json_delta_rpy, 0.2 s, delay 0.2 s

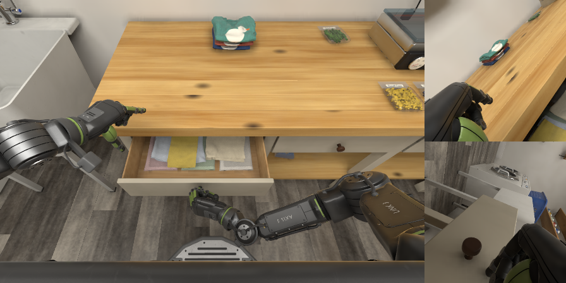R 348 42 660, 92 21 -34, -22 97 0, 0, tips 21 44 80, 18 46 124, 6 44 74, -10 40 66, -22 39 60. L 424 214 905, 33 -18 -93, -82 43 -38, 71, tips 15 12 123, 15 -104 124, 7 -43 74, -10 -40 66, -21 -39 60. Base. Head 0 56. Camera 102 1 1327, 55 0 -83, 0 -100 0

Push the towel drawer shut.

{"right": {"position": {"x": 17.8, "y": -0.1, "z": 0.3}, "index": {"index_x": 0.0, "index_y": 1.1, "index_z": 0.5}}}
